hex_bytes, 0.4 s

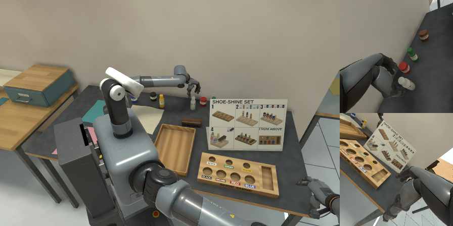R 509 818 408, 2 98 17, 7 -17 98, 96, tips 17 -13 122, 29 106 123, 6 107 125, -18 107 121. L 129 849 1168, 0 100 -2, -77 -1 -64, 52, tips 17 -13 124, 27 -83 125, 6 -81 125, -13 -40 66. Base. Camera 994, -2 66 75, 100 3 0

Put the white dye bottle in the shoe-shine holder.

8008008008008008000008008008008008008008008008008008008007E67DF86A8108047E47598017EA8007FC81480080080B804800800800800800800
